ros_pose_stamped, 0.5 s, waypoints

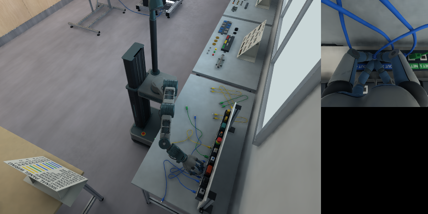R 616 -534 75, 79 3 -61, 41 71 56, 6, tips 0 -18 155, 18 0 156, 0 7 151, -9 0 152. Base. Camera 553 -1025 1385, -25 54 -81, 91 42 -1
pose: {position: {x: 0.6160, y: -0.5340, z: 0.0747}, orientation: {x: 0.334, y: 0.834, z: 0.177, w: 0.403}}
gripper: {position: 0.0062}
thumb: {thumb_x: 0.0000, thumb_y: -0.0179, thumb_z: 0.1551}
index: {index_x: 0.0177, index_y: 0.0000, index_z: 0.1558}
middle: {middle_x: 0.0000, middle_y: 0.0073, middle_z: 0.1512}
ring: {ring_x: -0.0092, ring_y: 0.0000, ring_z: 0.1517}
base: {forward: 0.0000, left: 0.0000, turn_left: 0.000}

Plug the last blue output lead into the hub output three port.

pose: {position: {x: 0.6300, y: -0.5309, z: 0.0762}, orientation: {x: 0.330, y: 0.832, z: 0.177, w: 0.408}}
gripper: {position: 0.0000}
thumb: {thumb_x: 0.0000, thumb_y: 0.0095, thumb_z: 0.1374}
index: {index_x: -0.0228, index_y: 0.0000, index_z: 0.1240}
middle: {middle_x: 0.0000, middle_y: -0.0213, middle_z: 0.1260}
ring: {ring_x: 0.0202, ring_y: 0.0000, ring_z: 0.1271}
